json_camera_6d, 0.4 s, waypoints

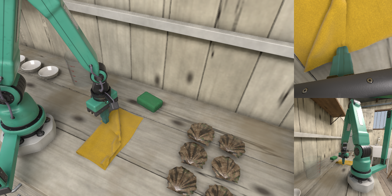R -163 85 804, -2 76 65, -61 51 -61, 0. Camera 607, 3 -76 -65
{"arm": {"position": [-0.163, 0.085, 0.804], "rotation": [0.796, 0.408, -0.447, -0.605, 0.506, -0.614], "gripper": 0.000}}

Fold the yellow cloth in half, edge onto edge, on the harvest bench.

{"arm": {"position": [-0.160, 0.075, 0.791], "rotation": [0.777, 0.424, -0.465, -0.629, 0.493, -0.601], "gripper": 0.030}}
